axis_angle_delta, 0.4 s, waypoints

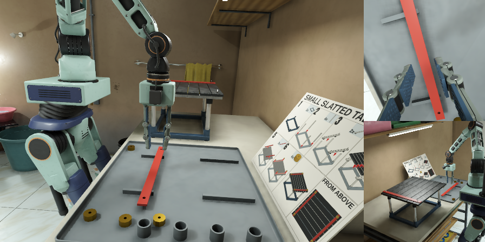R 385 -255 106, -1 1 -100, 100 -1 -1, 38. Base. Camera 474 -890 362, -2 96 -28, 100 4 5

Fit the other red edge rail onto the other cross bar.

position: -0.4 -1.3 -0.8; rotation: -0.94 -0.30 -0.14 0.3
base: 0.0 0.0 0.0
